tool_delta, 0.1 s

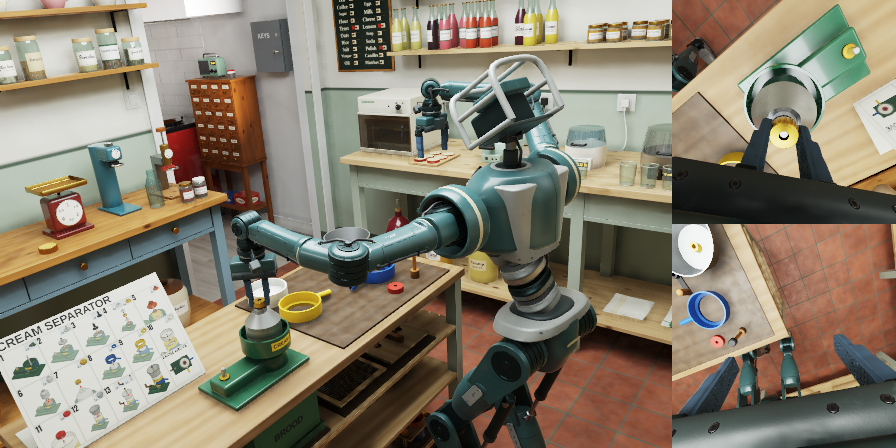R 286 472 1909, 0 100 0, 77 0 64, 110. L -262 671 1299, 0 100 1, -100 0 -1, 29. Base. Camera 870, -3 35 94, 100 10 0

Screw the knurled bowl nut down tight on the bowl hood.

R500500500 L500500500499500556492 B500500500
